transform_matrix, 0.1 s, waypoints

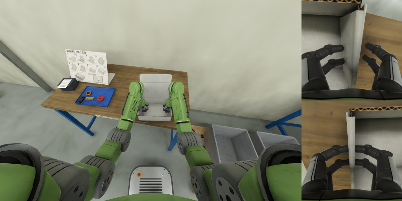R 542 -155 34, 1 0 -100, 2 100 0, 5, tips 19 -10 129, 18 11 129, -18 11 129, -18 -10 130. L 551 87 25, 0 0 -100, 1 100 0, 49, tips 18 40 147, 18 -25 129, -18 -25 129, -18 37 146. Base. Head 0 52. Camera 106 0 723, 62 0 -79, 0 -100 0
right matrix: -1.000 0.024 0.005 0.542 0.024 1.000 0.003 -0.155 -0.005 0.003 -1.000 0.034; gripper: 0.005; thumb: 0.019 -0.010 0.129; index: 0.018 0.011 0.129; middle: -0.018 0.011 0.129; ring: -0.018 -0.010 0.130
left matrix: -1.000 0.010 -0.003 0.551 0.010 1.000 0.000 0.087 0.003 0.000 -1.000 0.025; gripper: 0.049; thumb: 0.018 0.040 0.147; index: 0.018 -0.025 0.129; middle: -0.018 -0.025 0.129; ring: -0.018 0.037 0.146
base: 0.000 0.000 0.000
head: 0.000 0.907

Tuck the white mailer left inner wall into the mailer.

right matrix: -1.000 0.024 0.003 0.542 0.024 1.000 0.003 -0.155 -0.003 0.003 -1.000 0.029; gripper: 0.000; thumb: 0.018 0.004 0.120; index: 0.017 -0.011 0.113; middle: -0.019 -0.012 0.112; ring: -0.019 0.014 0.112
left matrix: -1.000 0.009 -0.004 0.552 0.009 1.000 0.001 0.094 0.004 0.001 -1.000 0.018; gripper: 0.050; thumb: 0.018 0.041 0.147; index: 0.018 -0.026 0.129; middle: -0.018 -0.024 0.129; ring: -0.018 0.039 0.146
